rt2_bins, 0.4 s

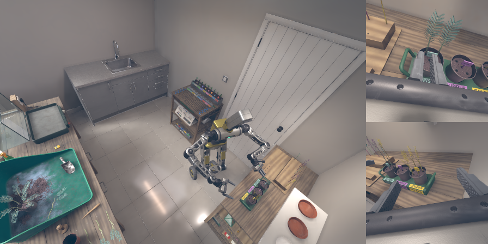R 568 -210 187, 61 75 -26, 77 -63 0, 110. L 516 208 125, 83 34 -43, 38 -93 0, 13. Base. Camera 805 -892 1475, -62 30 -73, 33 94 11

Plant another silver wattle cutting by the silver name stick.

0 128 128 128 128 128 128 0 111 200 127 128 128 143 224 128 128 128
